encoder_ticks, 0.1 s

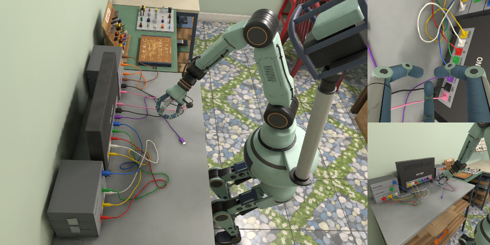R joints 28 11 128 -94 -47 81, 449 -54 107, 58 46 -67, 80 -15 58, 22, tips 0 -19 132, 17 9 133, -17 10 133. Torso joints 171. Base. Camera 481 931 1123, -9 -68 -73, -100 4 9
2362,2176,3502,974,1510,2972,22,0,-19,132,17,9,133,-17,10,133,171,0,0,2048

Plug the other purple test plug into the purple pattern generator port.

2375,2188,3474,853,1472,2992,23,0,-19,132,16,9,133,-17,10,133,171,0,0,2048
